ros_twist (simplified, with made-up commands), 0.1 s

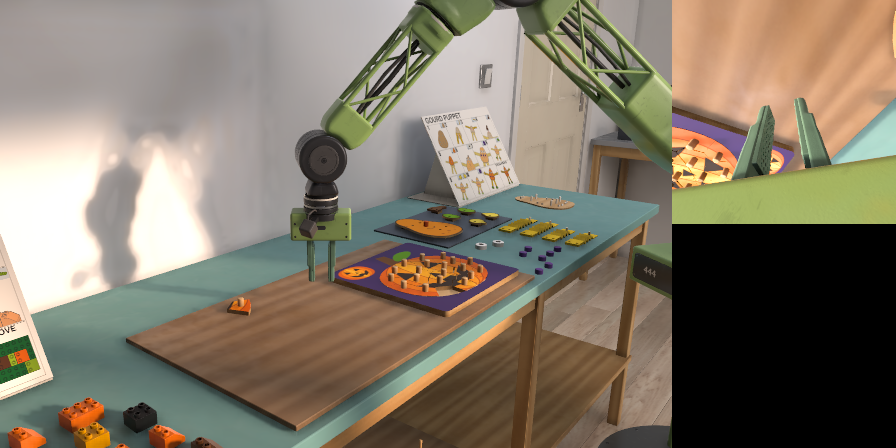R 911 -100 51, -1 0 -100, 96 -28 -1, 25. Base. Camera 1195 1026 497, -26 -93 -28, -96 27 0

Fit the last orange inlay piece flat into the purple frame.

twist: {linear: {x: 0.246, y: 0.002, z: -0.003}, angular: {x: 0.00, y: 0.00, z: 0.00}}
gripper: {position: 0.025}
cmd_vel: {linear: {x: 0.000, y: 0.000}, angular: {z: 0.00}}
